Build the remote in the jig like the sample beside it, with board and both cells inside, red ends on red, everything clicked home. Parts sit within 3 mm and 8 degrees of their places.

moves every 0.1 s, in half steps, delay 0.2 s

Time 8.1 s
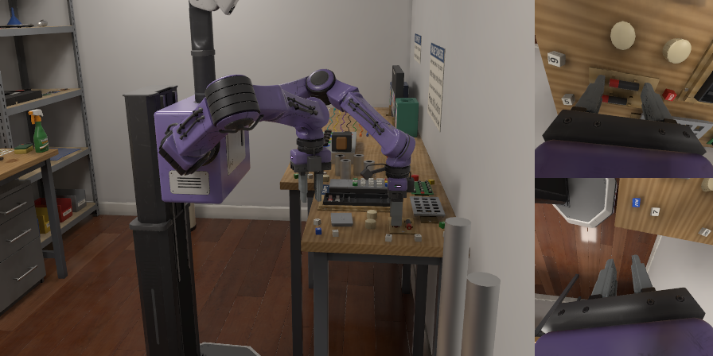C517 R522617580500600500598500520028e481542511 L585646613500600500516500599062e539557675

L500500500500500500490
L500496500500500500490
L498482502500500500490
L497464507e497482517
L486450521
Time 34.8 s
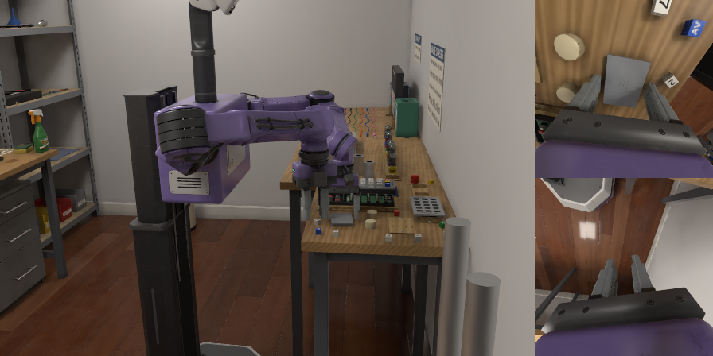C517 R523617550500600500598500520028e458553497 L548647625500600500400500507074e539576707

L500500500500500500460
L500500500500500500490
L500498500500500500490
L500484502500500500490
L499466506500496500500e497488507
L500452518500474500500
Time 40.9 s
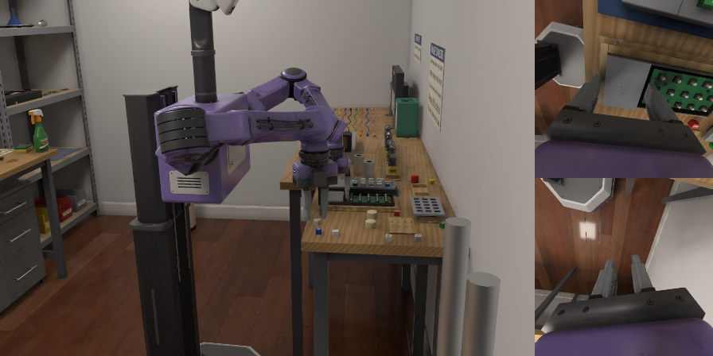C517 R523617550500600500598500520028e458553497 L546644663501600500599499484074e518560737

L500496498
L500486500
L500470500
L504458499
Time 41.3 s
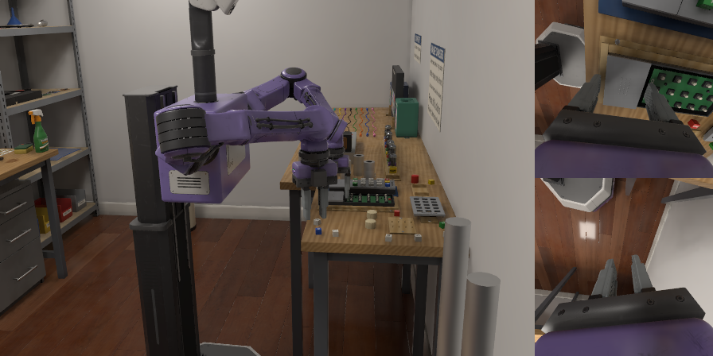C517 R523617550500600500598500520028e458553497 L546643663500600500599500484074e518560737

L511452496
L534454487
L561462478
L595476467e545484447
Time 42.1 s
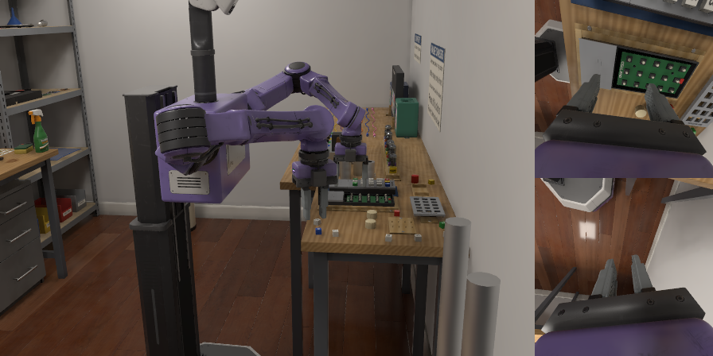C517 R523617550500600500598500520028e458553497 L561633658500600500599500484091e522555730

L658508443e565528385
L658508443e560538376
L656510445e554552367
L647514447
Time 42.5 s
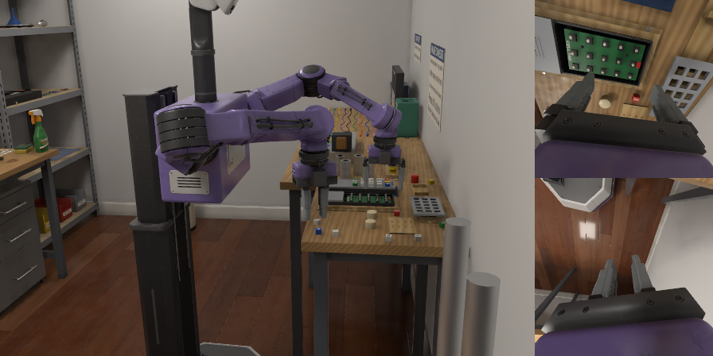C517 R523617550500600500598500520028e458553497 L586634650499600500599501484094e533556714

L630522454
L595530465
L561536478
L533530490
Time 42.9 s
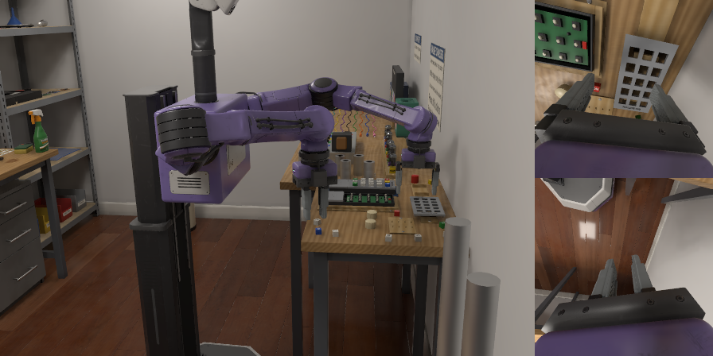C517 R523617550500600500598500520028e458553497 L608636642498600500599502484094e541565692

hold
hold
L502502500
hold
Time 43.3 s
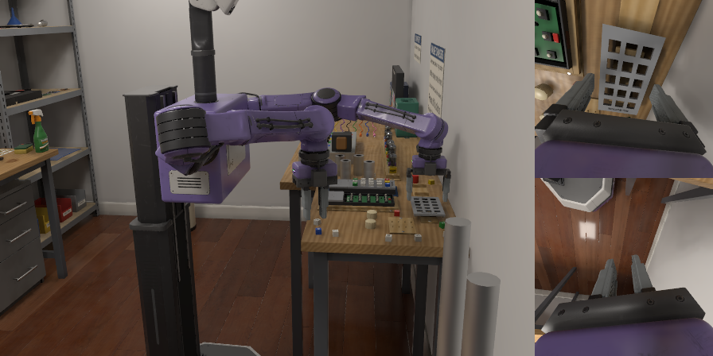C517 R523617550500600500598500520028e458553497 L614640640499600500599501484094e542572681

hold
L500506500
L498514500
L498520500
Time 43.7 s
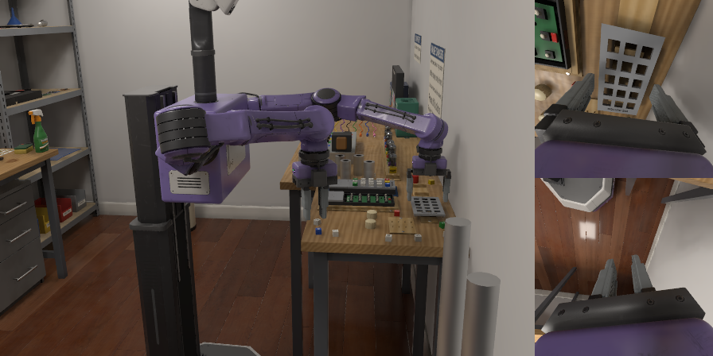C517 R523617550500600500598500520028e458553497 L614640640500600500599500484094e542572681

L500522500
L500520500
L500518500
hold
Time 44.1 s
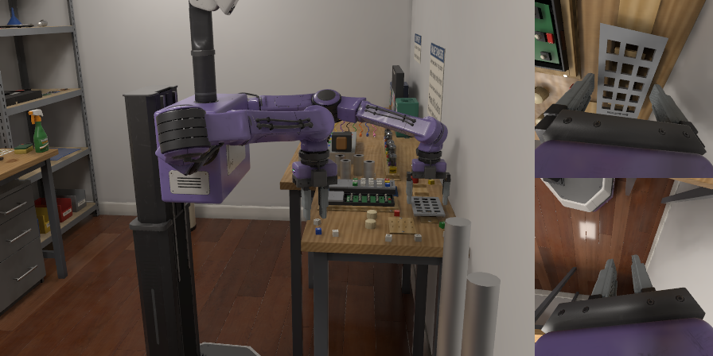C517 R523617550500600500598500520028e458553497 L614643640500600500599500484094e542573681

L500506500500502498460
L500502500500502498460
L500500500500500500460
L500500500500500500490
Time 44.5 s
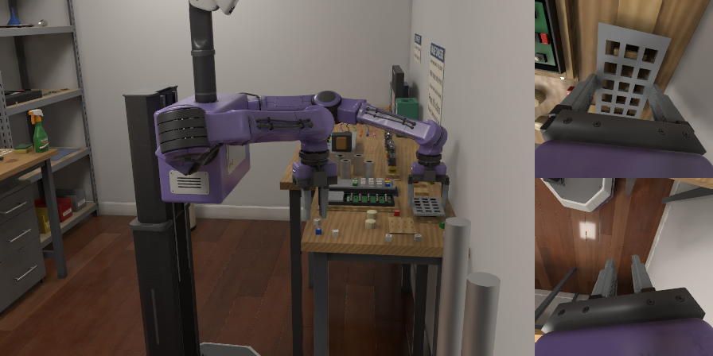C517 R523617550500600500598500520028e458553497 L614645640500600500599500484087e542574680

L500498500500500500490
L498484500500500500490
L494466503500498500500
L481452506500486500500
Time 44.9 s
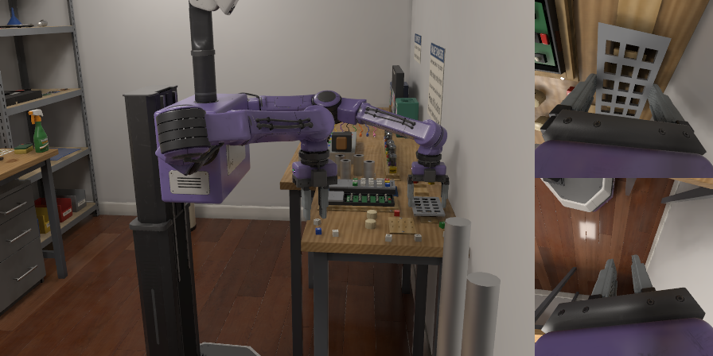C517 R523617550500600500598500520028e458553497 L614645640500600500599500483086e542574681

L463450511500472500500e495450558
L436458518500444500500e489436582
L415468525500420500500e481428591
L398480530500394502500e472422589
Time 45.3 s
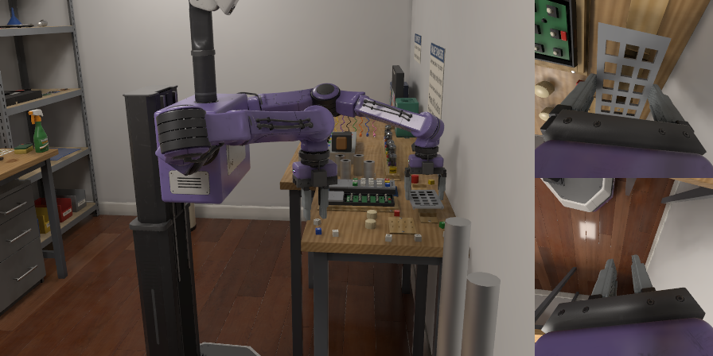C517 R523617550500600500598500520028e458553497 L611638640501600500600499492086e542569685

L390490532498376502500e465420580
L386498532498366502500e460422569
L384500533498362502500e457424559
L378504534498366502500e451424550
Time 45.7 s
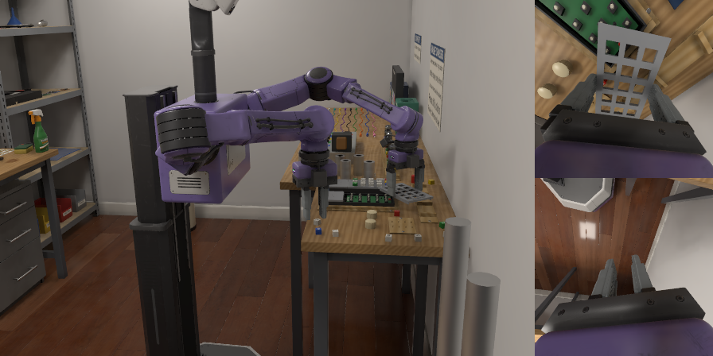C517 R523617550500600500598500520028e458553497 L596635645501600500589499546086e538557699

L379506536498374502500e449428542
L394512531500402502500e457444533
L419516524501432504500e470464522
L452516513e484482511
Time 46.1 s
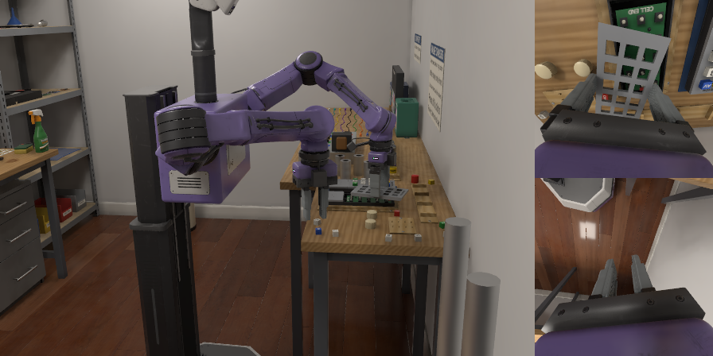C517 R523617550500600500598500520028e458553497 L578636650501600500538500593086e531545708

L477510507500484502500
hold
L496500501500498500500
L498500500
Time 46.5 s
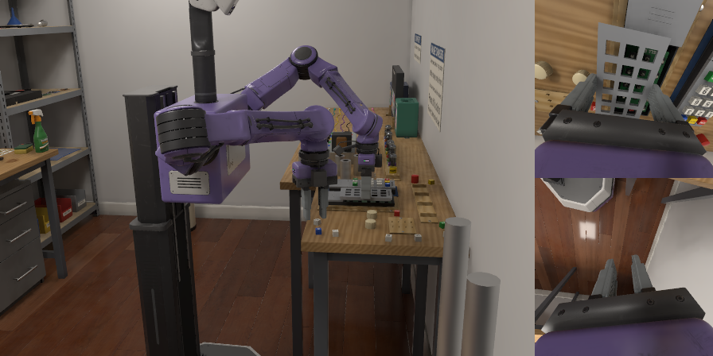C517 R523617550500600500598500520028e458553497 L570638652500600500517500599086e527541710

hold
L503502504
L509504515496500499500
L516508528493500497500
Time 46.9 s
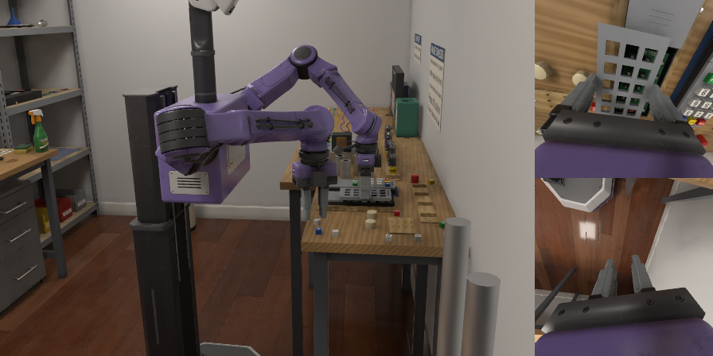C517 R523617550500600500598500520028e458553497 L569638652500600500516500599086e527540710

L522510539489500496500
L522512541489500496500
L518514529
L509516517
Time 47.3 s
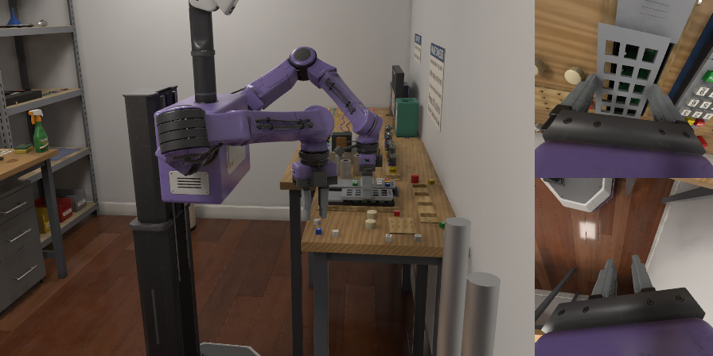C517 R523617550500600500598500520028e458553497 L572639656501600496516503599086e526542714

hold
hold
L498502502
L497502505
